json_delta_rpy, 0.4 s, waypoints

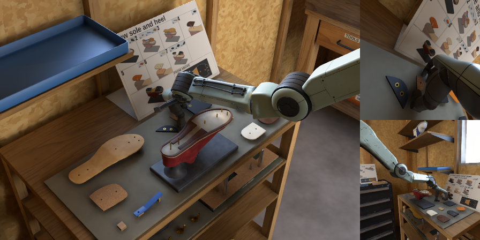R 774 -68 808, -10 -15 -98, 83 -55 0, 29, tips 22 23 129, 22 89 130, 8 53 90, -13 48 79. Camera 98 874 1808, 43 -62 -66, -82 -58 1

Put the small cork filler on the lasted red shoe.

{"arm": {"position": {"x": -0.7, "y": 0.5, "z": -2.0}, "rotation": {"roll": 0.1, "pitch": 0.0, "yaw": 0.1}, "grip": 0.20, "thumb": {"thumb_x": 0.0, "thumb_y": 5.0, "thumb_z": 0.0}, "index": {"index_x": 0.0, "index_y": -3.8, "index_z": 1.0}, "middle": {"middle_x": 0.0, "middle_y": 0.0, "middle_z": -0.6}, "ring": {"ring_x": 0.0, "ring_y": 0.0, "ring_z": 0.1}}}
